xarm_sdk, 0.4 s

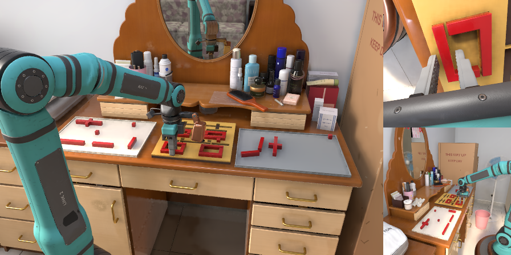R 481 -200 32, 0 0 -100, 100 -5 0, 26. Camera -554 -416 696, 87 12 -48, 13 -99 -2
arm.set_servo_cartesian([480.8, -200.3, 32.1, -179.9, 0.1, 86.9])
arm.set_gripper_position(200)

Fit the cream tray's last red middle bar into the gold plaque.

arm.set_servo_cartesian([480.2, -200.7, 37.8, -180.0, 0.1, 86.9])
